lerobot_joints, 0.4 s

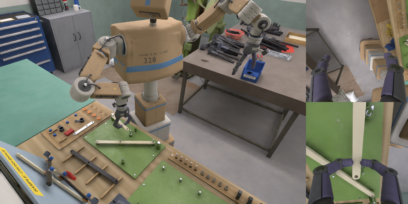R joints 70 47 -113 136 -73 -36 74, 180 -287 58, -1 -1 -100, -22 98 -1, 14, tips 0 -16 130, 0 15 131. L joints 142 14 -146 71 -75 58 -141, 446 309 433, 0 0 -100, 0 -100 0, 126, tips 0 75 146, 0 -74 147. Torso joints 596. Base. Camera 985 -562 900, -68 41 -61, 49 87 3
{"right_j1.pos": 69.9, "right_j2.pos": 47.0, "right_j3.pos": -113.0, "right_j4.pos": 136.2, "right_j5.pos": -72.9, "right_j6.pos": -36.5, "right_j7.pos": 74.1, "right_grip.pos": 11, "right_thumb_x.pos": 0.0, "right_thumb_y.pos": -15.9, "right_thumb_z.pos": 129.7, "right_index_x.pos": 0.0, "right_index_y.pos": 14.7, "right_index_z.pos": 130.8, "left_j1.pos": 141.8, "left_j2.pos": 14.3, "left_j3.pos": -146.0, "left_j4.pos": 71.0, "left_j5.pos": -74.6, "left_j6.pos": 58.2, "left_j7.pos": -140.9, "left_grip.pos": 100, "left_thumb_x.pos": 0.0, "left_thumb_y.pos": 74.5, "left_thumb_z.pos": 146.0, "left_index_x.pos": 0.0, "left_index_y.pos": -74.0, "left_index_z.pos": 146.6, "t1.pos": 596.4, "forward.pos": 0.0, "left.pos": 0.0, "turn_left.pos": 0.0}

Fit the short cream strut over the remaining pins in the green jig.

{"right_j1.pos": 73.8, "right_j2.pos": 39.6, "right_j3.pos": -116.5, "right_j4.pos": 135.3, "right_j5.pos": -72.0, "right_j6.pos": -34.0, "right_j7.pos": 82.2, "right_grip.pos": 0, "right_thumb_x.pos": 0.0, "right_thumb_y.pos": 7.1, "right_thumb_z.pos": 112.9, "right_index_x.pos": 0.0, "right_index_y.pos": -19.9, "right_index_z.pos": 100.4, "left_j1.pos": 142.0, "left_j2.pos": 14.2, "left_j3.pos": -146.1, "left_j4.pos": 71.0, "left_j5.pos": -74.7, "left_j6.pos": 58.3, "left_j7.pos": -141.1, "left_grip.pos": 100, "left_thumb_x.pos": 0.0, "left_thumb_y.pos": 74.5, "left_thumb_z.pos": 146.0, "left_index_x.pos": 0.0, "left_index_y.pos": -74.0, "left_index_z.pos": 146.6, "t1.pos": 595.9, "forward.pos": 0.0, "left.pos": 0.0, "turn_left.pos": 0.0}
